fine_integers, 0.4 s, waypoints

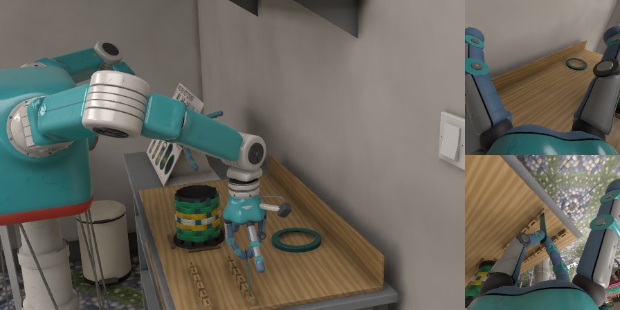R 383 -474 948, 1 0 -100, -100 9 -1, 0, tips 0 -5 124, 97 0 108, 0 8 124, -96 0 109. L 510 141 1012, 70 -70 -14, -43 -57 70, 126, tips 0 94 109, 92 0 111, 0 -94 110, -95 0 109. Base. Camera -1 -1533 1492, 31 91 -29, 94 -34 -4
38330,-47370,94752,-21124,23137,-28,0,0,-464,12384,9655,0,10828,0,764,12404,-9576,0,10903,51040,14107,101223,18591,-92,11378,12610,0,9378,10873,9213,0,11051,0,-9370,10955,-9458,0,10897,0,0,0

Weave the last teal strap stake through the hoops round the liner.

38011,-46045,98972,-21617,22690,-21,0,0,111,12001,9155,0,11228,0,-157,11833,-8971,0,11407,51058,14112,101213,18593,-93,11380,12610,0,9327,10880,9375,0,10917,0,-9401,10922,-9397,0,10903,-3,-3,1
